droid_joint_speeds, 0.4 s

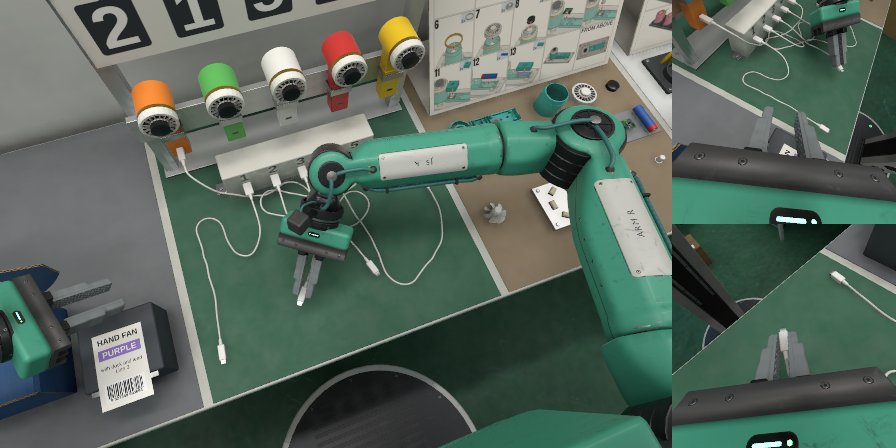R joints 81 23 -92 99 -51 70 -78, 421 61 65, -62 45 -64, 59 81 -1, 11. L joints 115 90 -111 122 -53 56 -49, 472 324 181, 26 -72 -64, -94 -34 1, 27. Torso joints 539. Base. Camera 253 84 766, 34 -15 -93, -34 -94 3

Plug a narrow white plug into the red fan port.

[0.13, 0.31, 0.03, 0.35, -0.11, -0.50, 0.64, 1.00, 0.00, 0.00, 0.00, 0.00, 0.00, 0.00, 0.00, 0.76, 0.000, 0.000, 0.000, 0.000]
